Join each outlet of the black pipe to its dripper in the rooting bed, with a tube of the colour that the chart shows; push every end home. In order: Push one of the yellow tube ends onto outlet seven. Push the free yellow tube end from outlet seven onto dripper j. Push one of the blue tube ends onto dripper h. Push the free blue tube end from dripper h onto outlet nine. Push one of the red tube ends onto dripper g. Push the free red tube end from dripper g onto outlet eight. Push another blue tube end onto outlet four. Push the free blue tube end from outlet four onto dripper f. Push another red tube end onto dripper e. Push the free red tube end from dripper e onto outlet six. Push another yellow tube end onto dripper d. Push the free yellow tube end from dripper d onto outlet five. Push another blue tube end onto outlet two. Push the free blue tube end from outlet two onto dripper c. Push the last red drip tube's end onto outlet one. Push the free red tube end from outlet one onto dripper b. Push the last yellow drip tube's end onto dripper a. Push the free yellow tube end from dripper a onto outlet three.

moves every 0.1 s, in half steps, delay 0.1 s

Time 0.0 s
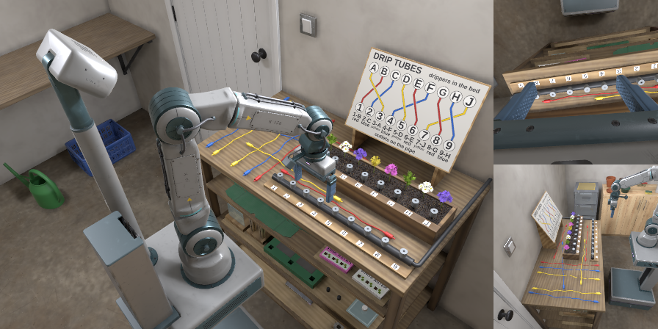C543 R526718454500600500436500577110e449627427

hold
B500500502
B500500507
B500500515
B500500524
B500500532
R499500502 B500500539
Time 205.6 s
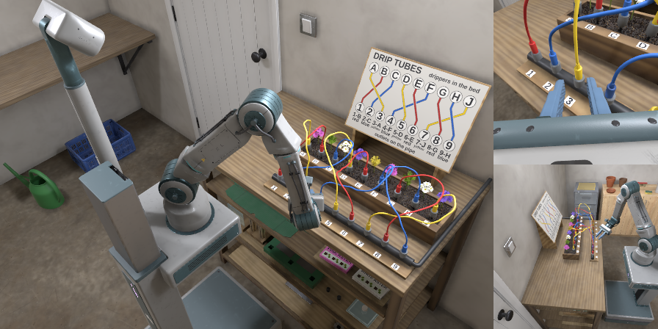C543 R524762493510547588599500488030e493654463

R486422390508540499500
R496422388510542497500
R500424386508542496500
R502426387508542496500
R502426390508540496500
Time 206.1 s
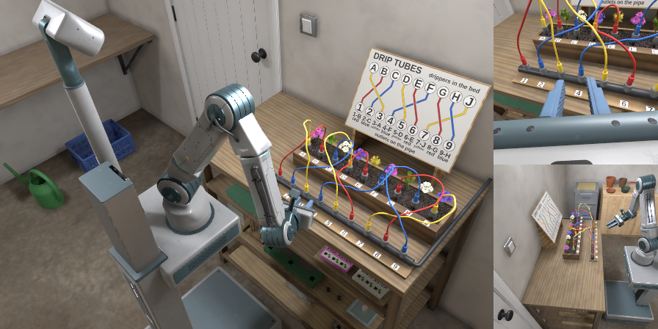C543 R522742464543540581589500454030e475643454

R502430397508540496500
R501440411505534496500
R501452428502526497500
R502466450502518497500
R501478468
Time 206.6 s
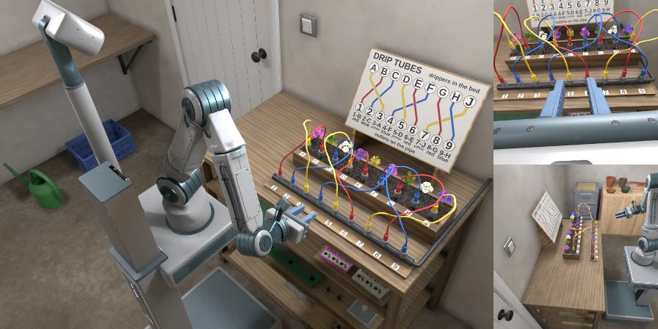C543 R522727442566535567571500430030e463637451

R501490486501504498500
hold
hold
hold
hold
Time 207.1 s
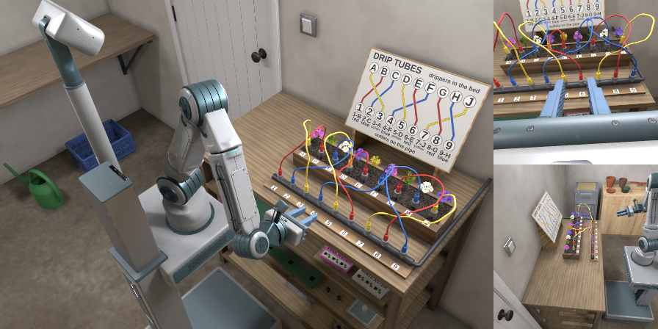C543 R522725439568534565569500428030e461636451

hold
hold
hold
hold
hold
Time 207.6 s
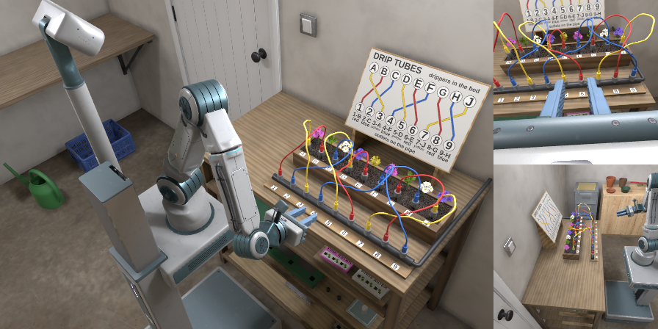C543 R522725439568534565569500428030e461636451

done
